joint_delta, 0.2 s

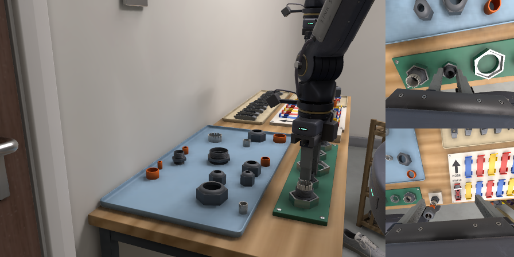R joints 4 3 -16 95 -19 75 -16, 372 -404 1056, 1 0 -100, 0 -100 0, 110. L joints -37 30 -8 130 -25 33 38, 302 72 864, 0 0 -100, -24 -97 0, 29. Torso joints 490. Base. Camera 240 806 1164, 39 -88 -28, -91 -41 -1

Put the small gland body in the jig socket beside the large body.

R500501500500500500500500 L505472509465517559483500 B500500500
